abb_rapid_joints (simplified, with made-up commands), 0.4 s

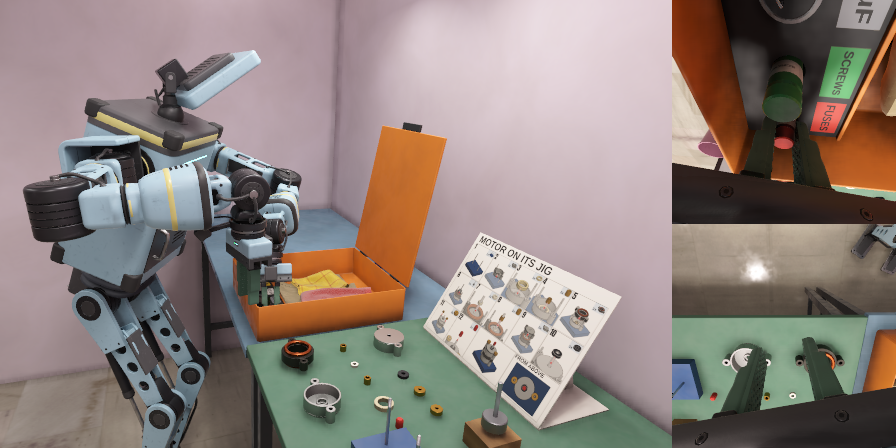R joints 114 78 -89 106 92 -95 -12, 424 -454 246, 0 -1 -100, -64 77 0, 36. L joints 94 -3 -100 85 66 -57 22, 406 -180 72, 12 -39 -91, 96 29 0, 17. Torso joints 461. Base. Camera 660 -1285 642, -8 96 -28, 99 10 5
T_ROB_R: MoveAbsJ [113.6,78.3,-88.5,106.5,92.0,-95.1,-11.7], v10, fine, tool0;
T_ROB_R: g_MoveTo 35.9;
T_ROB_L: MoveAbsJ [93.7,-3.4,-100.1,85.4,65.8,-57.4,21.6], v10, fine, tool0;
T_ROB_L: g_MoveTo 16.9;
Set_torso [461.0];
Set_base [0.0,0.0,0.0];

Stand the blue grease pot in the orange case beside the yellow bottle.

T_ROB_L: g_MoveTo 28.9;
